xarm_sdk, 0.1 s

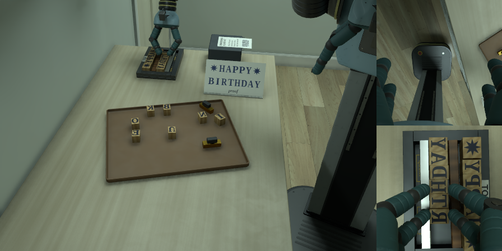R 19 -691 47, 40 14 -91, 34 -94 1, 20, tips 19 -18 131, 19 18 131, -19 19 131, -19 -19 131. L 404 -80 326, 0 0 -100, 0 -100 0, 112, tips 19 66 131, 19 -66 131, -19 -66 131, -19 66 131. Base. Camera 1010 -82 629, -70 -37 -61, -47 88 1
right.set_servo_cartesian([19.4, -690.8, 46.7, 179.5, -24.8, 19.9])
right.set_gripper_position(154)
right.move_thumb(18.7, -18.2, 131.2)
right.move_index(18.6, 18.3, 131.1)
right.move_middle(-18.6, 18.7, 130.9)
right.move_ring(-18.6, -18.8, 131.1)
left.set_servo_cartesian([403.8, -79.7, 326.4, -179.9, 0.1, 0.0])
left.set_gripper_position(850)
left.move_thumb(18.6, 66.1, 131.0)
left.move_index(18.6, -66.1, 131.0)
left.move_middle(-18.6, -66.1, 131.0)
left.move_ring(-18.6, 66.1, 131.0)
base.move(0.0, 0.0, 0.0)

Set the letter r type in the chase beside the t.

right.set_servo_cartesian([19.5, -690.7, 46.6, 179.6, -24.9, 19.9])
right.set_gripper_position(228)
right.move_thumb(18.7, -25.2, 131.2)
right.move_index(18.6, 25.3, 131.1)
right.move_middle(-18.6, 15.7, 127.9)
right.move_ring(-18.6, -15.8, 128.1)
left.set_servo_cartesian([403.7, -79.8, 326.4, -179.9, 0.0, 0.0])
base.move(0.1, 0.1, 0.0)
